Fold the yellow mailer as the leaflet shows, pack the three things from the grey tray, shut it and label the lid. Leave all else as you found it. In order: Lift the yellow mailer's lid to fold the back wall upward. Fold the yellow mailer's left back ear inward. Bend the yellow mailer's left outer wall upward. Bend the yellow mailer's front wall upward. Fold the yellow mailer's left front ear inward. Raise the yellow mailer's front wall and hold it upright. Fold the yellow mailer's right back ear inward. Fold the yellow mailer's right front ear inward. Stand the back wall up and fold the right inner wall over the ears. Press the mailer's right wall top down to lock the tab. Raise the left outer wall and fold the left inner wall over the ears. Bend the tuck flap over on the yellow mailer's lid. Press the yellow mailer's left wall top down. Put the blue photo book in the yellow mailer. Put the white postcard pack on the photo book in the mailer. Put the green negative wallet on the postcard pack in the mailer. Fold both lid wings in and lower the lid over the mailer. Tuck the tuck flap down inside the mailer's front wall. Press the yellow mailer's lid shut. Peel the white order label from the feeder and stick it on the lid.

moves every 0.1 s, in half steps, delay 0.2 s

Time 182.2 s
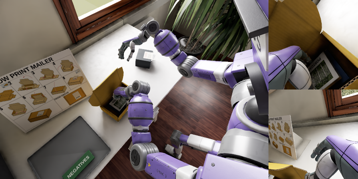C559 R492635384469562428419522554042t515519624i521575625m504575625r487575621e582634368 L485677336482596477583502444064t515507624i515400625m506456571r490459563e517644259

L500480500502500502500
L502456500503500505500
L504436497503500505500e482486504
L500426490503500504500
L482440463502502502500
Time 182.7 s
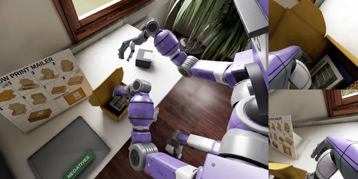C559 R492635384469562428419522554042t515519624i521575625m504575625r487575621e582634368 L486669336479595479582505444063t515507624i515400625m506456574r490460566e515643259

L466466433502502498500
L454486416503502495500
L451496410503502495500
L449498408503502495500e478498402
L451498408505502495500e480492402
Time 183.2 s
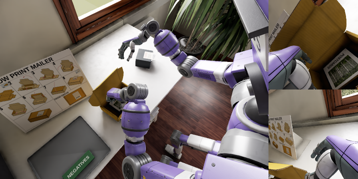C559 R492635384469562428419522554042t515519624i521575625m504575625r487575621e582634368 L477660319480596482581506442063t515507624i515400625m506456574r490460566e509643244

L448500407505504495500
L448500407505504493500
L450498406505504493500
L452500406507504493500
L452500406506504491500
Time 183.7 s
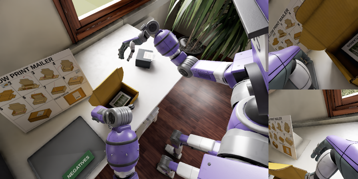C559 R492635384469562428419522554042t515519624i521575625m504575625r487575621e582634368 L464660295485598487580504440063t515507624i515400625m506456574r490460566e506640217

L450500406506504491500
L448500407506506491500
L451500408507506493500
L452500408507504493500e511450426
L450504404506504491500
